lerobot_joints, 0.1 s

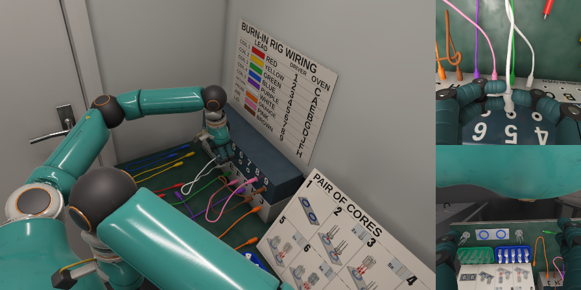R joints 156 56 -54 124 147 -98 26, 197 -64 326, 1 0 -100, 0 100 0, 126, tips 0 -75 146, 12 74 147, -12 74 147. L joints 112 75 -67 83 95 -93 -55, 607 308 144, 14 -3 -99, -1 100 -3, 5, tips 0 12 128, 12 -10 129, -12 -10 130. Torso joints 367. Base. Camera 169 -317 840, 43 63 -64, 85 -52 6
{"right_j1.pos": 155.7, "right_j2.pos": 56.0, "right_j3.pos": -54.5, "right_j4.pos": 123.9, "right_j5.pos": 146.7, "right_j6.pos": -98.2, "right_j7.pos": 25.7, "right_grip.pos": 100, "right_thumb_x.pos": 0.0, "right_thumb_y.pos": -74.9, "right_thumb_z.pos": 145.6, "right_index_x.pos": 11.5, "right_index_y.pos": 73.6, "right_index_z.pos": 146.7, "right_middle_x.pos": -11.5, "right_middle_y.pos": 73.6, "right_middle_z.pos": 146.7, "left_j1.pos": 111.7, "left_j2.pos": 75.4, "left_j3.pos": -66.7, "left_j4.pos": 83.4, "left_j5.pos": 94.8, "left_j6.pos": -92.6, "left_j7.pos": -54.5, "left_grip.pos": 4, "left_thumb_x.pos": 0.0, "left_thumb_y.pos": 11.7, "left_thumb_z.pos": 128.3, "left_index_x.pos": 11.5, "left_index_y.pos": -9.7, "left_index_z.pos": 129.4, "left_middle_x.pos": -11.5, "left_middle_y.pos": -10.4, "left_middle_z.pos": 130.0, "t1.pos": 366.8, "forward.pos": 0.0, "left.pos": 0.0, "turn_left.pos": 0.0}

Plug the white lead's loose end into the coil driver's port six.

{"right_j1.pos": 155.6, "right_j2.pos": 56.0, "right_j3.pos": -54.5, "right_j4.pos": 123.9, "right_j5.pos": 146.6, "right_j6.pos": -98.2, "right_j7.pos": 25.7, "right_grip.pos": 100, "right_thumb_x.pos": 0.0, "right_thumb_y.pos": -74.9, "right_thumb_z.pos": 145.6, "right_index_x.pos": 11.5, "right_index_y.pos": 73.6, "right_index_z.pos": 146.8, "right_middle_x.pos": -11.5, "right_middle_y.pos": 73.6, "right_middle_z.pos": 146.8, "left_j1.pos": 110.7, "left_j2.pos": 71.9, "left_j3.pos": -66.6, "left_j4.pos": 83.3, "left_j5.pos": 93.9, "left_j6.pos": -91.2, "left_j7.pos": -57.7, "left_grip.pos": 0, "left_thumb_x.pos": 0.0, "left_thumb_y.pos": -1.3, "left_thumb_z.pos": 119.7, "left_index_x.pos": 11.5, "left_index_y.pos": 0.3, "left_index_z.pos": 124.1, "left_middle_x.pos": -11.5, "left_middle_y.pos": 1.8, "left_middle_z.pos": 123.3, "t1.pos": 366.7, "forward.pos": 0.0, "left.pos": 0.0, "turn_left.pos": 0.0}
